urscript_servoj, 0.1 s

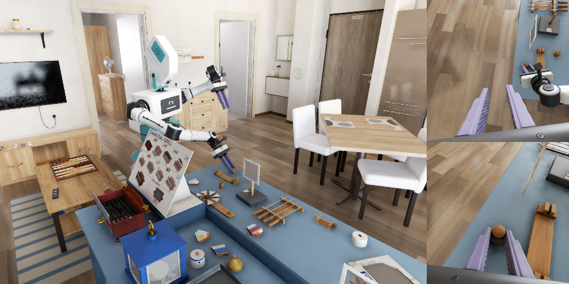R joints 74 6 -103 78 -147 73 97, 606 -4 20, 67 -8 -74, -12 -99 0, 27. L joints 115 46 -77 112 -86 97 58, 471 174 381, 45 -7 -89, -15 -99 0, 34. Torso joints 392. Base. Camera 1249 -1424 780, -45 82 -34, 88 48 -1
servoj([1.2931, 0.1050, -1.8044, 1.3648, -2.5707, 1.2676, 1.6898]) # right
rq_move(202) # right
servoj([2.0054, 0.8090, -1.3522, 1.9525, -1.4940, 1.6956, 1.0180]) # left
rq_move(188) # left
set_torso([0.392])
set_base([0.000, 0.000, 0.0000])

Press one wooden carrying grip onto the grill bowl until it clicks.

rq_move(254) # right
